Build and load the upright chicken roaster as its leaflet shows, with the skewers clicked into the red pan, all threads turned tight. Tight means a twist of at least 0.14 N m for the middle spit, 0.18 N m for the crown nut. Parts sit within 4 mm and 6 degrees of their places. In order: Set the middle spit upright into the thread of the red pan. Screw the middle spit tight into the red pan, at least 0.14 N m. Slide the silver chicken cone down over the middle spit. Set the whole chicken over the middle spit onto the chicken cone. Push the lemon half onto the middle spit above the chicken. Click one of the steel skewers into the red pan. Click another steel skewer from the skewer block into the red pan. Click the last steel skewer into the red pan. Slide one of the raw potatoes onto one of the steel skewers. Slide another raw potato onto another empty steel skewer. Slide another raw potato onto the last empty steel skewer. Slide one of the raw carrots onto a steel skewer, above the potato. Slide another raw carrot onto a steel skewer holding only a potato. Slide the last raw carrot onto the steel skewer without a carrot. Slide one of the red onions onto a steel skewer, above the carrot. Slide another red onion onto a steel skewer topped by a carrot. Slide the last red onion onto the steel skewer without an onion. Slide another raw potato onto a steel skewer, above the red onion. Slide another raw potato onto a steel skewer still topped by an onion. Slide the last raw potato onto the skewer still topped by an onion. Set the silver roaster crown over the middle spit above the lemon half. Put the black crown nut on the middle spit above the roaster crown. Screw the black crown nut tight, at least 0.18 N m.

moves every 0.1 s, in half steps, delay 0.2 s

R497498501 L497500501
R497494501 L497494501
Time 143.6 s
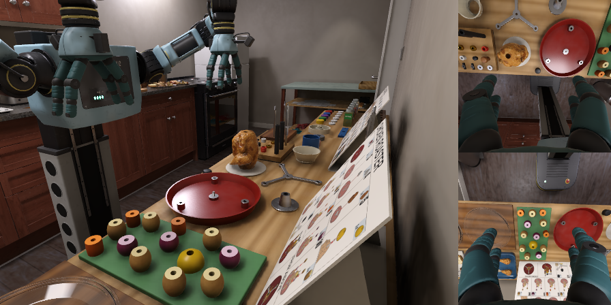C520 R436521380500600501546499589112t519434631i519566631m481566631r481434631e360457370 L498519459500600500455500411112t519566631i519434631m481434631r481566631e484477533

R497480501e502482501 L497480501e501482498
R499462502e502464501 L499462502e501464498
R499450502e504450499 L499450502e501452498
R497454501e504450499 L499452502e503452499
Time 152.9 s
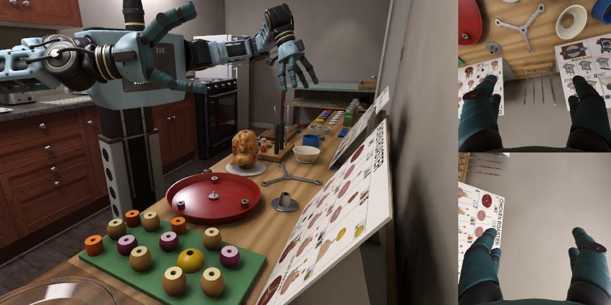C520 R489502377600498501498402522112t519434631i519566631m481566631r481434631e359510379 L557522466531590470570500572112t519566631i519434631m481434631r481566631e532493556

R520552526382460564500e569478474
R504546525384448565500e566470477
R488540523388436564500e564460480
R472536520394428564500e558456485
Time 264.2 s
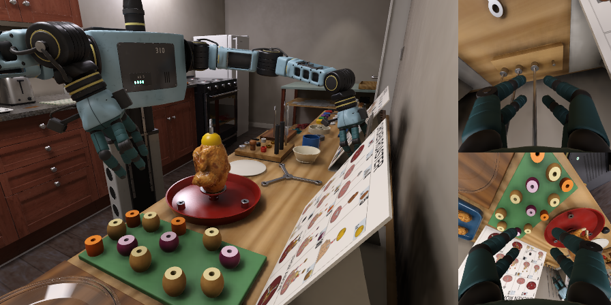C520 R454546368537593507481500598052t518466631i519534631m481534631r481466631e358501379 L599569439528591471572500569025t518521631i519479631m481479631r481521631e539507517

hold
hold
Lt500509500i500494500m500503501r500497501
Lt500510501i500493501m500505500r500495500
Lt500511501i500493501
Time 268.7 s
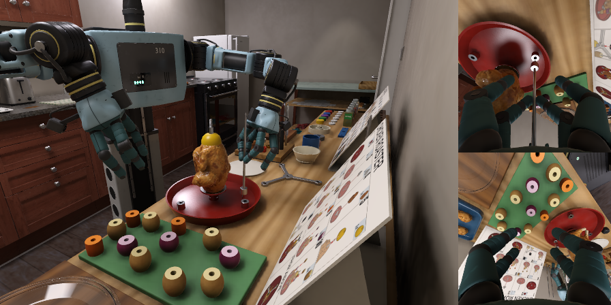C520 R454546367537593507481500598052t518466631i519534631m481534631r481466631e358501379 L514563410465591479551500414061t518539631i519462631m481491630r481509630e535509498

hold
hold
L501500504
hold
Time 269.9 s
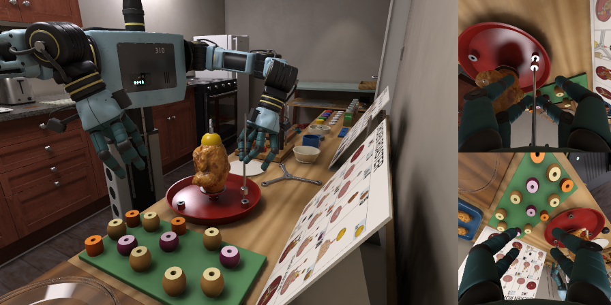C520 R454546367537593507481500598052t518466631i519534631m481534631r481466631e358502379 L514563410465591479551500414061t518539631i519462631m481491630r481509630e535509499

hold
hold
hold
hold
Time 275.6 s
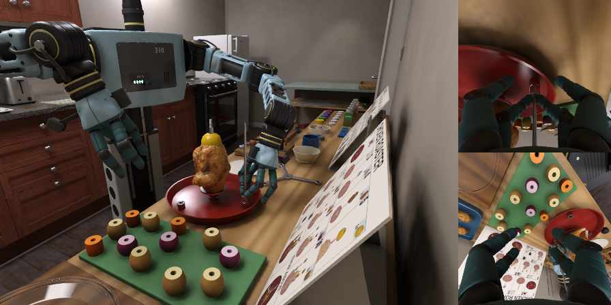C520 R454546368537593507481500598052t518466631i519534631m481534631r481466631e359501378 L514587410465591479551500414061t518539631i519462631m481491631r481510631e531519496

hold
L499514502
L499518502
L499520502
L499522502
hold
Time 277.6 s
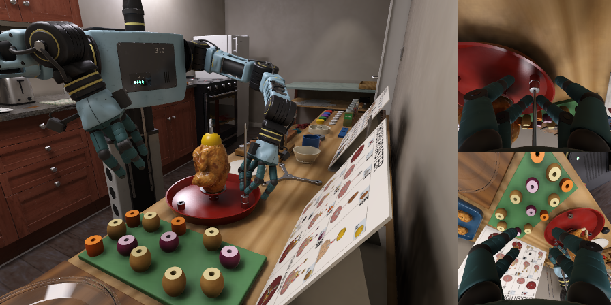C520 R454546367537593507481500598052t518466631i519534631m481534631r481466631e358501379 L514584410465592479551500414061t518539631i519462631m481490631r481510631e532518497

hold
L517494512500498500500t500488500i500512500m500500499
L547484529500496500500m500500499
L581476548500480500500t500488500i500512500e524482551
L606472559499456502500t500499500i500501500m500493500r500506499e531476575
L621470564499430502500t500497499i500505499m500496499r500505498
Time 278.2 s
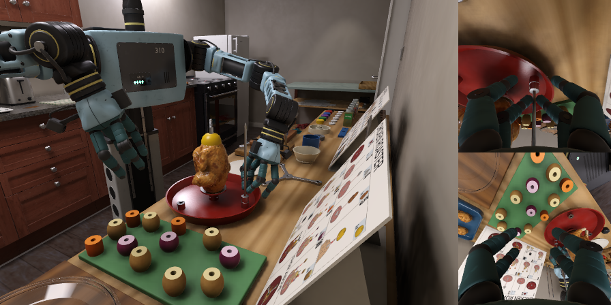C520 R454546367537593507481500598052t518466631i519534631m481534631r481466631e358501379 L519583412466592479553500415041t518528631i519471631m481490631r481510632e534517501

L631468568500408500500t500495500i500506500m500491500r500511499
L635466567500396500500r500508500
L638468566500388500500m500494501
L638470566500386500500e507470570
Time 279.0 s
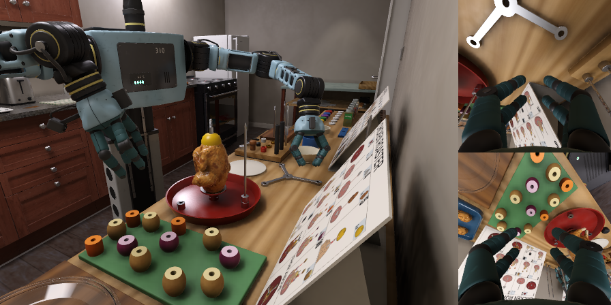C520 R454546368537593507481500598052t518466631i519534631m481534631r481466631e358502378 L565573433503591459600500508026t518521631i519479631m481479631r481521631e540508528

L593482518501432498500
L565490502501458498500
L538496494501478498500
L517498495501490498500
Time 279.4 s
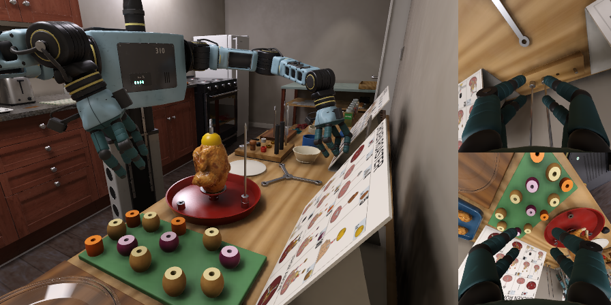C520 R454546368537593507481500598052t518466631i519534631m481534631r481466631e358502378 L585569440522591466583501555026t518521631i519479631m481479631r481521631e540507526

L505498498
hold
hold
hold
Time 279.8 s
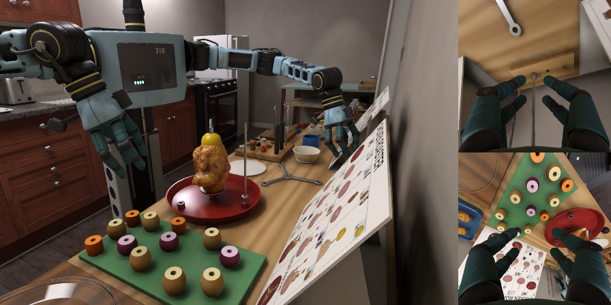C520 R454546368537593507481500598052t518466631i519534631m481534631r481466631e358502379 L588568439525591468579500561026t518521631i519479631m481479631r481521631e540507524

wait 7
L497498501
hold
hold
L509502486
L521504469
L530506458499498502500
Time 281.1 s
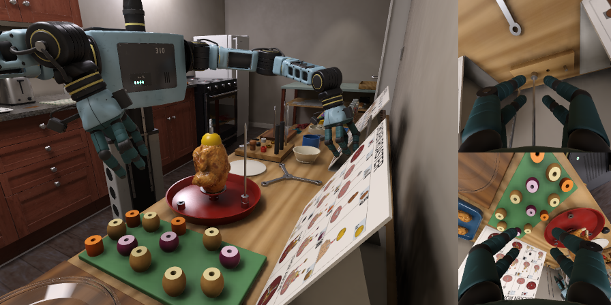C520 R454546368537593507481500598052t518466631i519534631m481534631r481466631e358502378 L588568439525591468579500561026t518521631i519479631m481479631r481521631e540507523

L530504458
L521502471
hold
L503498499499500497500
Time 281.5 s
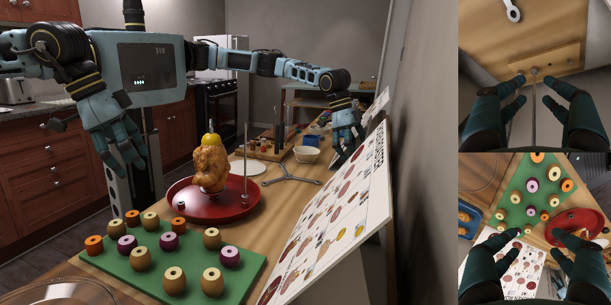C520 R454546367537593507481500598052t518466631i519534631m481534631r481466631e358502378 L593569432524592468579501561026t518521631i519479631m481479631r481521631e539508513

hold
hold
hold
hold
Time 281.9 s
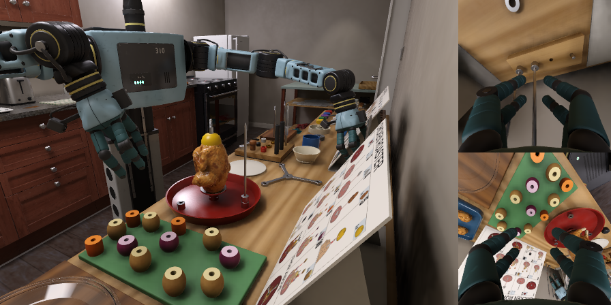C520 R454546368537593507481500598052t518466631i519534631m481534631r481466631e358502379 L594569431525591468579500561026t518521631i519479631m481479631r481521631e539508512

Lt500511501i500493501m500505500r500495500
hold
Lt500510501i500493501m500505500r500495500
Lt500509499i500494500m500506499r500495499
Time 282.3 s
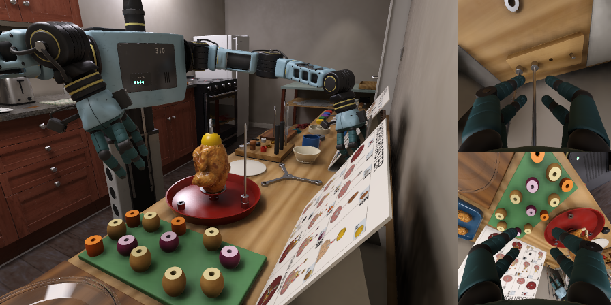C520 R454546368537593507481500598052t518466631i519534631m481534631r481466631e358502379 L594569431525591468579500561038t518529632i519475632m481482631r481518631e539508512

Lt500507499i500494500m500506499r500495499
Li500495499m500506498r500495499
Li500495500m500506499r500495499
Li500494500m500506499r500495499
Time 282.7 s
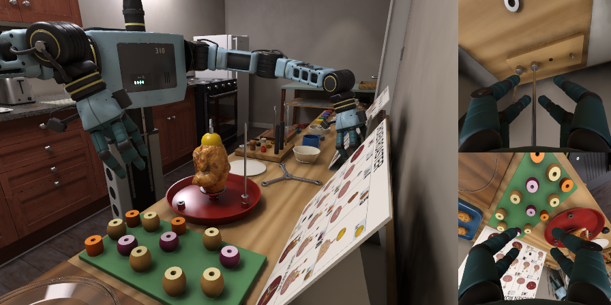C520 R454546368537593507481500598052t518466631i519534631m481534631r481466631e358502379 L594569431525591468579500561053t518538631i519468632m481488630r481512630e539508512

Li500494500m500505499r500495499
Lm500506498r500495499
Lm500507497r500495499
hold
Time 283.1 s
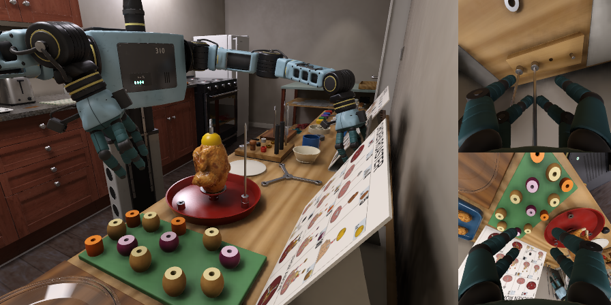C520 R454546368537593507481500598052t518466631i519534631m481534631r481466631e358502379 L594569431525591468579500561060t518538631i519462632m481491630r481510630e539508512

Lm500507497
Lm500507497
L497484503
L497458503e504478499
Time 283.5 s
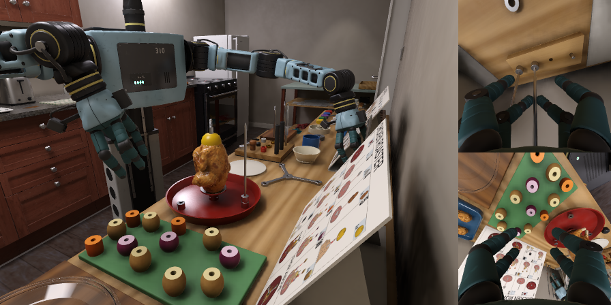C520 R454546368537593507481500598052t518466631i519534631m481534631r481466631e358502379 L594569431525591468579500561061t518538631i519461631m481492630r481510630e539508512

L497430501e503466503
L496412501
L487404500
L481402500500498500500
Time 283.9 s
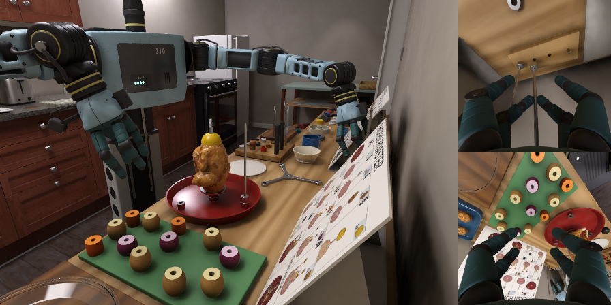C520 R454546368537593507481500598052t518466631i519534631m481534631r481466631e358502379 L594560430525591468579500562061t518538631i519461631m481492630r481510631e539504514

L469400497
L457396495500496500500
L441396492500494500500
L425396490500494500500e498454506
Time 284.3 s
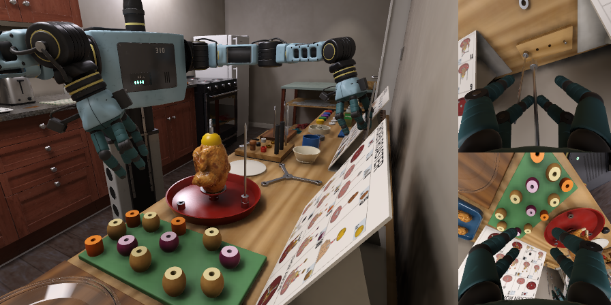C520 R454546368537593507481500598052t518466631i519534631m481534631r481466631e358501379 L590543430526591468578500562061t518538631i519461631m481492630r481510631e540498516

L411396487500492500500
L399396485499492502500
L389396484499490502500
L383398482499490502500
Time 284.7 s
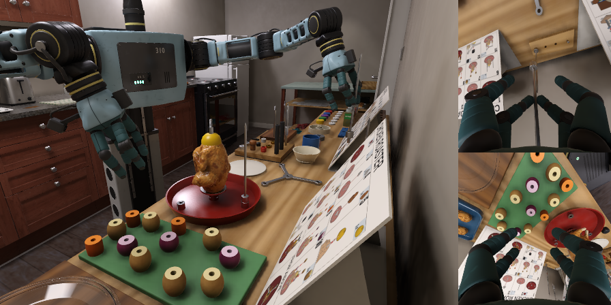C520 R454546368537593507481500598052t518466631i519534631m481534631r481466631e358501379 L576526428527591469575500566061t518538631i519461631m481492630r481510631e539490517

L379404482502490501500
L377412482502490501500e482450466
L375428481502490501500e480452461
L371446480499490502500e479458458
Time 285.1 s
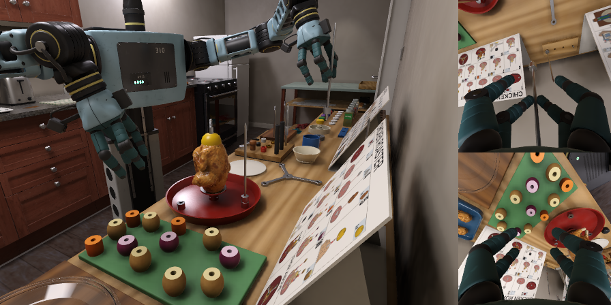C520 R454546368537593507481500598052t518466631i519534631m481534631r481466631e358501378 L556509425529591471571500570061t518538631i519461631m481492630r481510631e537482514

L367466480499490502500
L365484480499490502500
L361494480499490502500
L355498478501490503500
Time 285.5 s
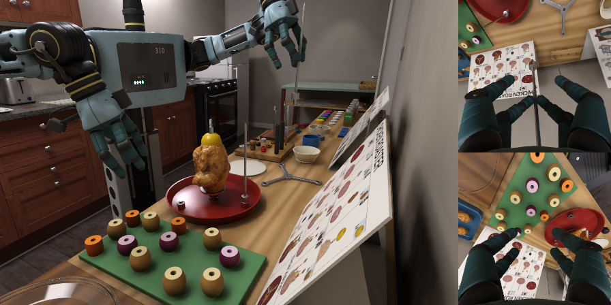C520 R454546367537593507481500598052t518466631i519534631m481534631r481466631e359502378 L534502421531591472566500575061t518538631i519461631m481492630r481510631e534476507

L350500479501490503500e458470428
L347500477500488500500e449468422
L347502477500488500500e440470419
L345506477499490502500e431472418
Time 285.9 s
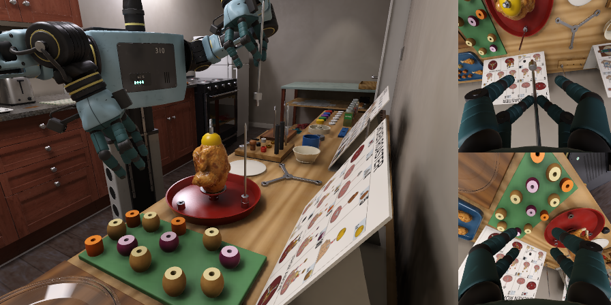C520 R454546367537593507481500598052t518466631i519534631m481534631r481466631e359501378 L509502417532591475561500579061t518538631i519461631m481492630r481510631e527471495

L350516479499490502500e421464429
L358528481499490502500e417468434
L372546484499492502500e423484436
L386564485499492502500
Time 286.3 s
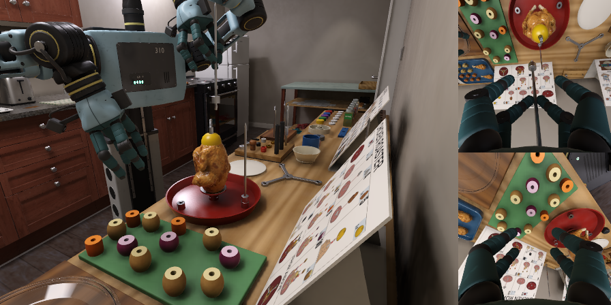C520 R454546367537593507481500598052t518466631i519534631m481534631r481466631e359502378 L484504413534591477556500583061t518538631i519461631m481492630r481510631e514465483

L408586489499494502500
L429604492499494502500
L451620495499494502500
L466630499
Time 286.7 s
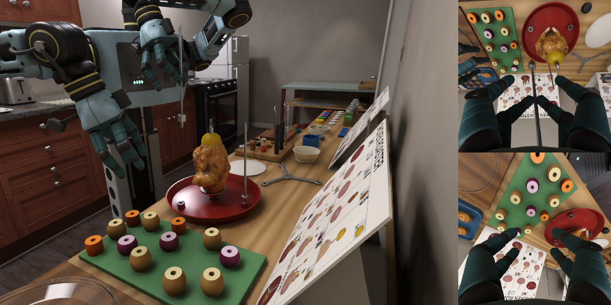C520 R454546367537593507481500598052t518466631i519534631m481534631r481466631e359501378 L466518410535591479552499586061t518538631i519461631m481492630r481510631e504468473

L480632502
L489628502499498502500
L495618502
L499606504
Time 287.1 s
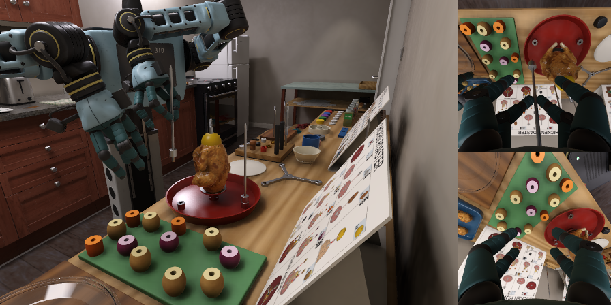C520 R454546367537593507481500598052t518466631i519534631m481534631r481466631e359501378 L462540409535591480550500587061t518538631i519461631m481492630r481510631e502477467

L499590504
L501572504
L501554504498498499500
L501538504
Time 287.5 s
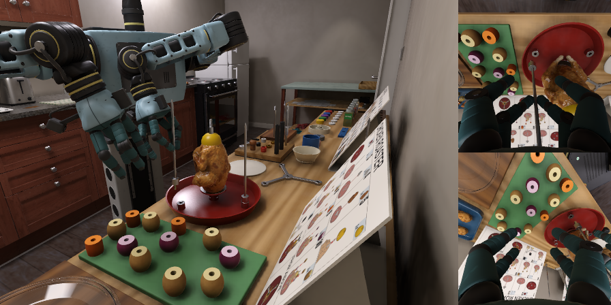C520 R454546367537593507481500598052t518466631i519534631m481534631r481466631e359501378 L462557409535591480549500587061t518538631i519461631m481492630r481510631e501485464

L499524504
L499514502
hold
hold
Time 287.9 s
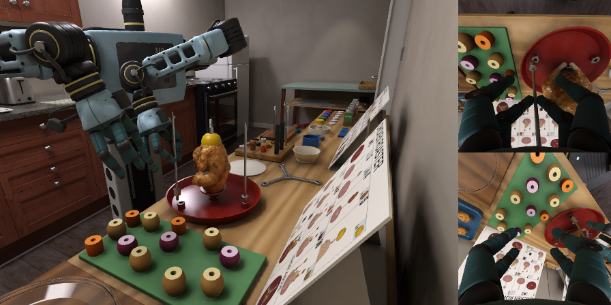C520 R454546367537593507481500598052t518466631i519534631m481534631r481466631e359501378 L462563409536591480549500587061t518538631i519461631m481492630r481510631e501488463

hold
hold
hold
hold
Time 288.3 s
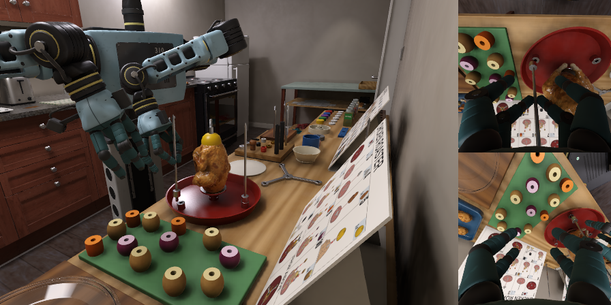C520 R454546367537593507481500598052t518466631i519534631m481534631r481466631e359501378 L462563409536591480549500587061t518538631i519461631m481492630r481510631e501488463

hold
hold
L501498504
hold
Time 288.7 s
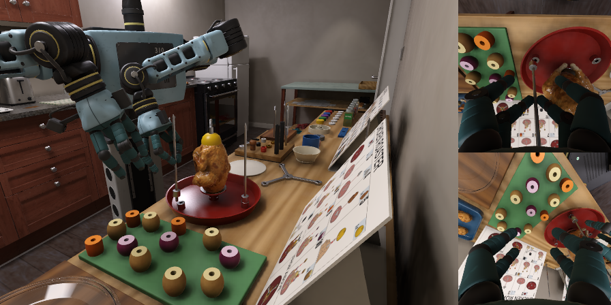C520 R454546367537593507481500598052t518466631i519534631m481534631r481466631e359501378 L462563409536591480549500587061t518538631i519461631m481492630r481510631e501488463

hold
hold
hold
hold
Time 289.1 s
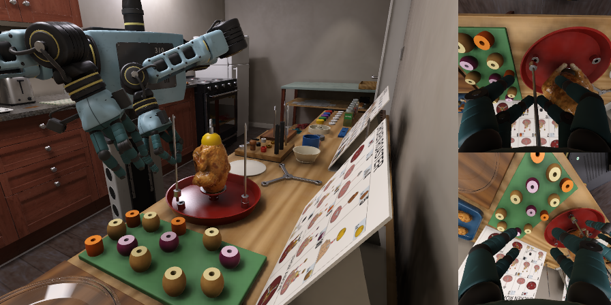C520 R454546367537593507481500598052t518466631i519534631m481534631r481466631e359501378 L462563409536591480549500587061t518538631i519461631m481492630r481510631e501488463

hold
hold
hold
hold
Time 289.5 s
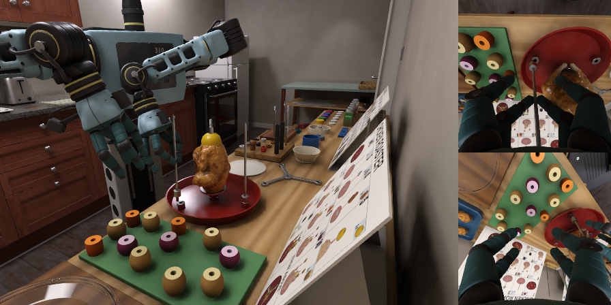C520 R454546367537593507481500598052t518466631i519534631m481534631r481466631e359501378 L462563409536591480549500587061t518538631i519461631m481492630r481510631e501488463

hold
hold
hold
L501498503502500501500
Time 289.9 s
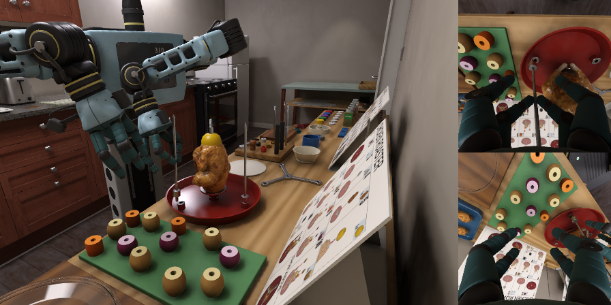C520 R454546367537593507481500598052t518466631i519534631m481534631r481466631e359501378 L462563409536591480549500587061t518538631i519461631m481492630r481510631e501488463

L503500503503500499500
L504500501505500498500
L504500501505500498500
L504498499506500496500
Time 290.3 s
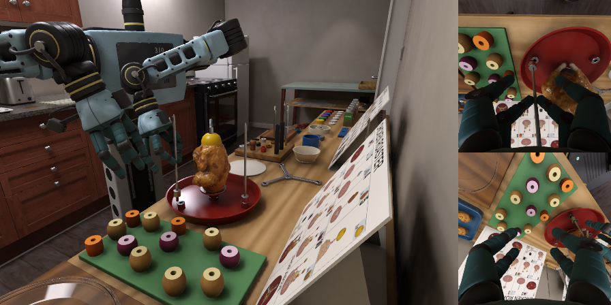C520 R454546367537593507481500598052t518466631i519534631m481534631r481466631e359501378 L462563409536591482549498587061t518538631i519461631m481492630r481510631e501488463

L504498499506500496500
hold
L502498501503500497500
hold
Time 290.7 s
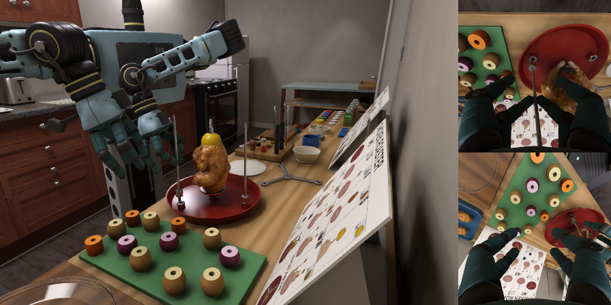C520 R454546367537593507481500598052t518466631i519534631m481534631r481466631e359501378 L463563409538591485548494587061t518538631i519461631m481492630r481510631e499489462

L501498503
hold
L501500503500500500500
hold
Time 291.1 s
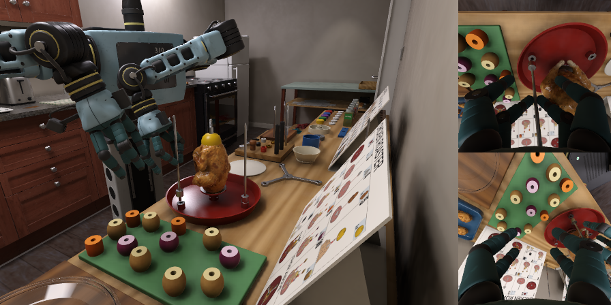C520 R454546367537593507481500598052t518466631i519534631m481534631r481466631e359501378 L463563409539591486548493587061t518538631i519461631m481492630r481510631e499489462

hold
L499498504
hold
hold
